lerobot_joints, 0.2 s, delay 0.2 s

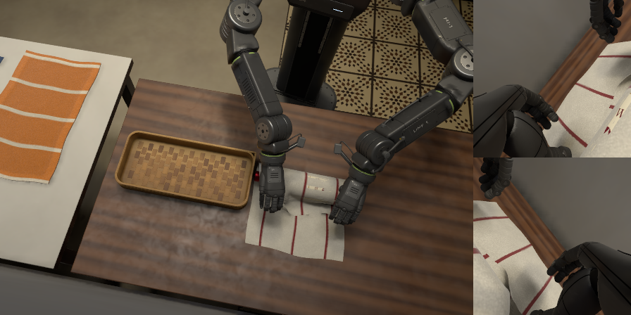R joints 90 -2 -107 42 -104 36 -147, 722 64 71, 18 3 -98, 89 42 18, 47, tips 13 11 105, 18 70 106, 3 70 106, -12 68 103, -23 67 94. L joints 94 42 -107 80 56 -41 53, 692 231 70, 19 3 -98, -98 9 -18, 33, tips 13 -17 104, 18 -64 105, 3 -62 105, -11 -63 103, -23 -65 92. Torso joints 679. Base. Camera 1012 49 973, -37 -12 -92, -36 93 2
{"right_j1.pos": 89.8, "right_j2.pos": -2.4, "right_j3.pos": -106.6, "right_j4.pos": 41.8, "right_j5.pos": -104.1, "right_j6.pos": 36.3, "right_j7.pos": -147.4, "right_grip.pos": 58, "right_thumb_x.pos": 13.2, "right_thumb_y.pos": 10.6, "right_thumb_z.pos": 104.6, "right_index_x.pos": 18.2, "right_index_y.pos": 69.9, "right_index_z.pos": 105.8, "right_middle_x.pos": 3.3, "right_middle_y.pos": 69.6, "right_middle_z.pos": 105.5, "right_ring_x.pos": -11.5, "right_ring_y.pos": 67.8, "right_ring_z.pos": 103.4, "right_little_x.pos": -23.2, "right_little_y.pos": 66.6, "right_little_z.pos": 93.8, "left_j1.pos": 93.8, "left_j2.pos": 41.7, "left_j3.pos": -107.3, "left_j4.pos": 79.8, "left_j5.pos": 55.7, "left_j6.pos": -40.9, "left_j7.pos": 53.2, "left_grip.pos": 41, "left_thumb_x.pos": 12.8, "left_thumb_y.pos": -17.1, "left_thumb_z.pos": 104.1, "left_index_x.pos": 17.6, "left_index_y.pos": -63.6, "left_index_z.pos": 105.3, "left_middle_x.pos": 3.2, "left_middle_y.pos": -62.2, "left_middle_z.pos": 105.0, "left_ring_x.pos": -10.8, "left_ring_y.pos": -62.6, "left_ring_z.pos": 102.6, "left_little_x.pos": -23.5, "left_little_y.pos": -65.5, "left_little_z.pos": 91.9, "t1.pos": 679.3, "forward.pos": 0.0, "left.pos": 0.0, "turn_left.pos": 0.0}

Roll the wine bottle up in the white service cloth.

{"right_j1.pos": 88.2, "right_j2.pos": -3.2, "right_j3.pos": -101.8, "right_j4.pos": 39.6, "right_j5.pos": -110.8, "right_j6.pos": 36.6, "right_j7.pos": -145.9, "right_grip.pos": 71, "right_thumb_x.pos": 12.2, "right_thumb_y.pos": 4.6, "right_thumb_z.pos": 104.6, "right_index_x.pos": 17.6, "right_index_y.pos": 73.5, "right_index_z.pos": 105.0, "right_middle_x.pos": 3.4, "right_middle_y.pos": 74.4, "right_middle_z.pos": 104.7, "right_ring_x.pos": -10.5, "right_ring_y.pos": 73.8, "right_ring_z.pos": 102.4, "right_little_x.pos": -22.8, "right_little_y.pos": 75.9, "right_little_z.pos": 91.1, "left_j1.pos": 93.3, "left_j2.pos": 41.9, "left_j3.pos": -106.6, "left_j4.pos": 80.1, "left_j5.pos": 49.6, "left_j6.pos": -40.2, "left_j7.pos": 57.3, "left_grip.pos": 51, "left_thumb_x.pos": 12.6, "left_thumb_y.pos": -12.8, "left_thumb_z.pos": 104.2, "left_index_x.pos": 17.6, "left_index_y.pos": -66.5, "left_index_z.pos": 105.1, "left_middle_x.pos": 3.2, "left_middle_y.pos": -66.2, "left_middle_z.pos": 105.0, "left_ring_x.pos": -10.8, "left_ring_y.pos": -66.5, "left_ring_z.pos": 102.0, "left_little_x.pos": -23.1, "left_little_y.pos": -67.6, "left_little_z.pos": 91.3, "t1.pos": 677.9, "forward.pos": 0.2, "left.pos": 0.0, "turn_left.pos": 0.0}
